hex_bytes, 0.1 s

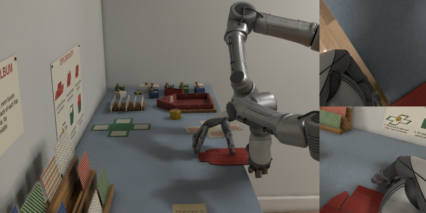R 170 566 1516, -9 90 -42, -99 -10 0, 104, tips 9 -10 133, 25 110 136, 7 112 135, -11 112 131. L 276 599 1417, 0 75 66, 0 -66 75, 0, tips 22 -48 87, 19 -52 135, 7 -47 80, -11 -43 71. Base. Camera 591, -1 26 97, 100 3 0

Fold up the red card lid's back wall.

80080080080080080000580080080080080080080080080080080080080384882F800800800FFF800800800800800800800800800800800800800800800
